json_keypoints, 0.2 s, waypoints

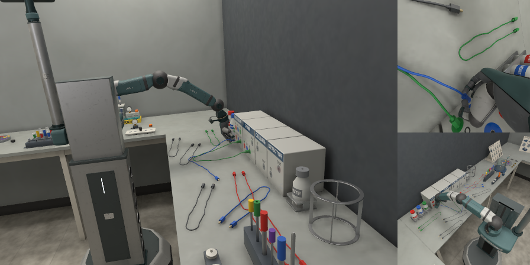R 70 -716 35, -57 -40 -72, 79 -2 -61, 1, tips 10 35 106, 19 56 108, 7 45 62. Base. Camera -1426 -354 588, 95 -11 -30, -14 -99 -8
{"arm": {"points": [137.9, -667.8, 121.3, 61.6, -715.7, 41.4, 77.9, -716.0, 28.7], "thumb": [10.0, 34.6, 106.2], "index": [18.6, 55.6, 107.7], "middle": [6.6, 45.0, 62.5]}, "base": [0.0, 0.0, 0.000]}

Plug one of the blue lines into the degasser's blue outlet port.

{"arm": {"points": [138.3, -674.3, 121.7, 60.4, -713.8, 38.7, 76.5, -715.4, 26.9], "thumb": [14.9, 43.8, 102.3], "index": [21.5, 44.2, 100.3], "middle": [6.6, 45.7, 61.8]}}
